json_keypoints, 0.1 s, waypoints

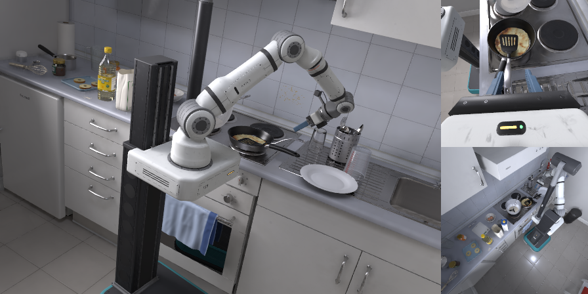R 243 502 173, -69 -3 -73, -4 100 0, 46. Base. Camera 824 -1053 771, -47 77 -42, 80 58 16
{"arm": {"points": [325.7, 505.3, 260.1, 244.5, 468.8, 173.0, 242.0, 534.9, 172.8]}, "base": [0.0, 0.0, 0.000]}

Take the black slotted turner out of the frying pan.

{"arm": {"points": [324.5, 503.4, 256.0, 243.3, 467.0, 169.0, 240.9, 533.1, 168.7]}, "base": [-0.7, 0.0, 0.000]}
